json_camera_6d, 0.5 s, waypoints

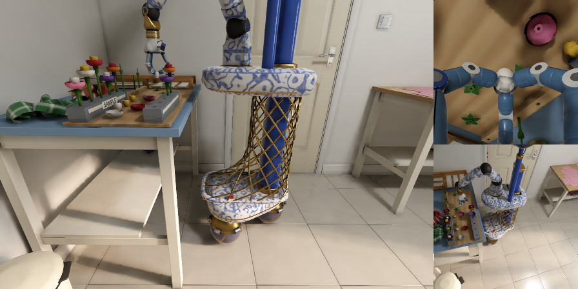R -287 -334 1002, -2 92 38, -98 5 -17, 20, tips 0 -19 132, 15 8 132, -15 9 132. Base. Camera 1015, 1 -92 -39
{"arm": {"position": [-0.287, -0.334, 1.002], "rotation": [0.176, 0.379, -0.909, -0.984, 0.046, -0.171], "gripper": 0.020, "thumb": [0.000, -0.019, 0.132], "index": [0.015, 0.008, 0.132], "middle": [-0.015, 0.009, 0.132]}, "base": [0.000, 0.000, 0.000]}

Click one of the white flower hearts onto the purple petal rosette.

{"arm": {"position": [-0.247, -0.369, 0.903], "rotation": [0.175, 0.381, -0.908, -0.984, 0.053, -0.167], "gripper": 0.005, "thumb": [0.000, -0.013, 0.129], "index": [0.007, 0.004, 0.127], "middle": [-0.007, 0.004, 0.127]}, "base": [0.000, 0.000, 0.000]}
